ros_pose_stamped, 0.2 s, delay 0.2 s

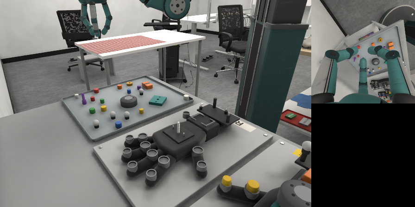R 519 76 212, 0 0 -100, -97 26 0, 27, tips 0 -22 153, 19 11 153, -19 11 153. Base. Camera 211 845 332, 12 -88 -47, -99 -12 -3
pose: {position: {x: 0.5194, y: 0.0762, z: 0.2124}, orientation: {x: -0.609, y: 0.793, z: -0.001, w: 0.001}}
gripper: {position: 0.0272}
thumb: {thumb_x: 0.0000, thumb_y: -0.0223, thumb_z: 0.1526}
index: {index_x: 0.0188, index_y: 0.0109, index_z: 0.1526}
middle: {middle_x: -0.0188, middle_y: 0.0108, middle_z: 0.1527}
base: {forward: 0.0000, left: 0.0000, turn_left: 0.000}

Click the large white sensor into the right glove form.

pose: {position: {x: 0.4717, y: 0.0955, z: 0.1911}, orientation: {x: -0.638, y: 0.770, z: -0.001, w: 0.001}}
gripper: {position: 0.0278}
thumb: {thumb_x: 0.0000, thumb_y: -0.0222, thumb_z: 0.1526}
index: {index_x: 0.0191, index_y: 0.0111, index_z: 0.1527}
middle: {middle_x: -0.0190, middle_y: 0.0111, middle_z: 0.1528}
